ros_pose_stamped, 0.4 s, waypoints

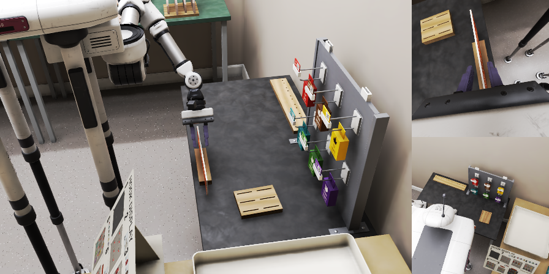R 447 -8 816, -9 -64 -76, -99 14 0, 31. Base. Camera 210 -1151 1769, 17 76 -62, 97 -26 -5
pose: {position: {x: 0.4470, y: -0.0079, z: 0.8159}, orientation: {x: 0.617, y: -0.708, z: 0.227, w: 0.258}}
gripper: {position: 0.0313}
base: {forward: 0.0000, left: 0.0000, turn_left: 0.000}

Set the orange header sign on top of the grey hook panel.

pose: {position: {x: 0.4433, y: -0.0342, z: 0.7827}, orientation: {x: 0.615, y: -0.712, z: 0.222, w: 0.256}}
base: {forward: -0.0001, left: 0.0002, turn_left: 0.000}
